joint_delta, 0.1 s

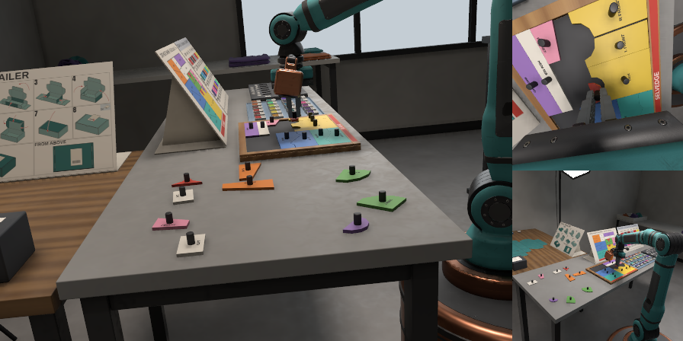R joints 13 -6 116 0 70 -112, 567 -115 63, 0 0 -100, -99 -16 0, 11. Camera 378 1248 331, 21 -93 -30, -98 -19 -9

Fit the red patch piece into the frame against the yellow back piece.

R500501501500499500497
